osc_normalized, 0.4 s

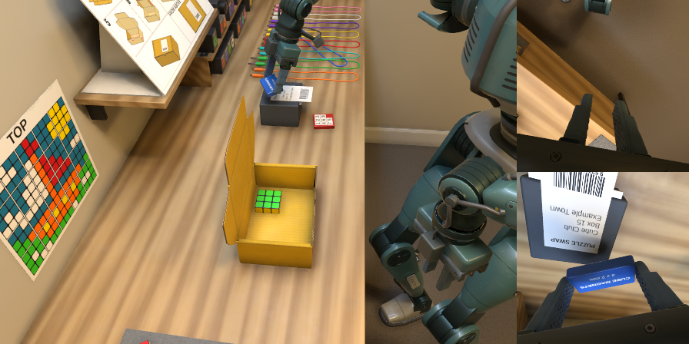R 364 -461 921, 32 -3 -95, 7 100 -1, 74. L 336 203 921, -1 0 -100, -1 100 0, 26. Base. Camera 709 490 1553, -20 -69 -69, -94 34 -6

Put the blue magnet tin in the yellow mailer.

[0.055, 0.597, -0.006, 0.013, 0.163, 0.040, -0.24, 0.000, 0.000, 0.000, 0.000, 0.000, 0.000, 0.53, 0.000, 0.000, 0.000]
